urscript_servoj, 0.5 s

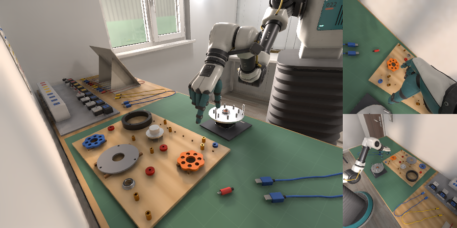R joints 38 10 94 3 -94 11, 587 -315 129, -1 0 -100, 97 -22 -1, 66, tips 15 -9 124, 15 102 125, 6 44 74, -10 40 66, -21 39 59. Torso joints 353. Base. Camera 1038 -162 387, -74 -47 -48, -49 87 -9
servoj([0.6650, 0.1824, 1.6368, 0.0500, -1.6432, 0.1842])
rq_move(78)
set_thumb([0.015, -0.009, 0.124])
set_index([0.015, 0.102, 0.125])
set_middle([0.006, 0.044, 0.074])
set_ring([-0.010, 0.040, 0.066])
set_little([-0.021, 0.039, 0.059])
set_torso([0.353])
set_base([0.000, 0.000, 0.0000])

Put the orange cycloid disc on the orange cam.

servoj([0.9009, 0.1100, 1.0707, -0.1312, -1.3288, 0.3162])
rq_move(77)
set_index([0.015, 0.102, 0.126])
set_ring([-0.010, 0.041, 0.066])
set_base([0.000, 0.000, -0.0001])
